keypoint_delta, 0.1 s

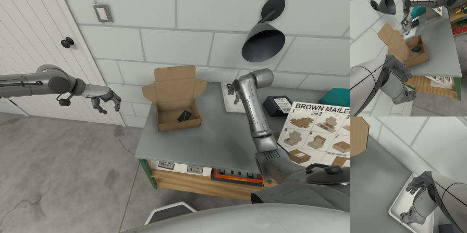R 338 556 590, 0 100 -1, 0 1 100, 61, tips 12 12 134, 26 90 135, 7 90 135, -11 43 71. L -298 477 423, 0 100 0, -87 0 -50, 34, tips 14 -25 134, 25 -76 136, 7 -76 135, -11 -43 72. Base. Head -13 51. Camera 1442, 0 78 63, 100 0 0

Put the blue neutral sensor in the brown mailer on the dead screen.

R544506533488501499517500506t500500500i500500500m500500500r500500500 L500500500t500500500i500500500m500501500r500500501 B500500500
